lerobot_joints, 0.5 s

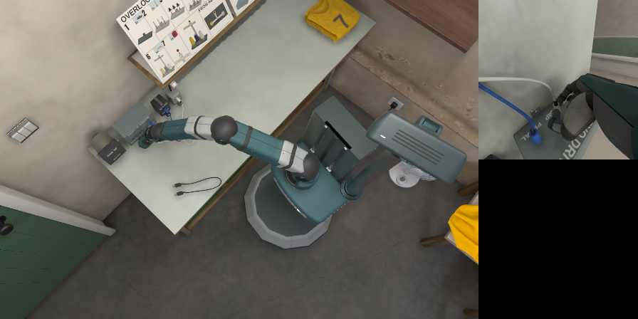R joints 53 58 74 9 -86, 470 -605 42, -20 -74 -65, 89 13 -43, 3, tips 18 34 106, 20 57 108, 7 46 62. Torso joints 612. Base. Camera 471 176 1583, -17 -26 -95, -80 60 -2
{"j1.pos": 53.3, "j2.pos": 57.8, "j3.pos": 74.1, "j4.pos": 8.8, "j5.pos": -85.8, "grip.pos": 3, "thumb_x.pos": 17.7, "thumb_y.pos": 33.8, "thumb_z.pos": 106.4, "index_x.pos": 19.9, "index_y.pos": 57.0, "index_z.pos": 108.3, "middle_x.pos": 6.6, "middle_y.pos": 45.7, "middle_z.pos": 62.4, "t1.pos": 611.6, "forward.pos": 0.0, "left.pos": 0.0, "turn_left.pos": 0.0}

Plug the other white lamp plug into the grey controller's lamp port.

{"j1.pos": 53.9, "j2.pos": 59.4, "j3.pos": 70.7, "j4.pos": 10.7, "j5.pos": -86.2, "grip.pos": 0, "thumb_x.pos": 18.2, "thumb_y.pos": 41.8, "thumb_z.pos": 102.6, "index_x.pos": 20.7, "index_y.pos": 48.0, "index_z.pos": 102.2, "middle_x.pos": 6.6, "middle_y.pos": 46.1, "middle_z.pos": 62.2, "t1.pos": 611.6, "forward.pos": 0.0, "left.pos": 0.0, "turn_left.pos": 0.0}
